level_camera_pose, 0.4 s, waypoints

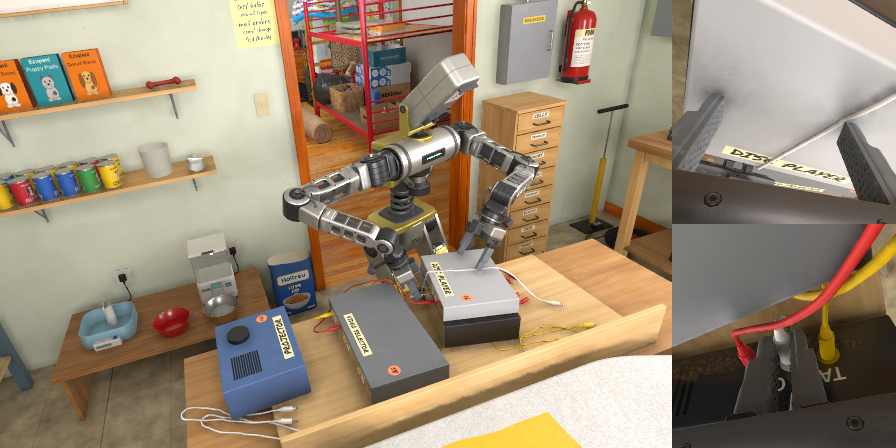R 158 838 1100, 39 92 2, -6 1 100, 10. L 323 744 1122, -45 88 -17, 30 -3 -95, 87. Base. Camera 897, -5 47 88, 99 10 0
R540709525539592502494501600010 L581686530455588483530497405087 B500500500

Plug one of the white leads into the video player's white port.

R540711525539592503492500600000 L582689530455588486531500405088
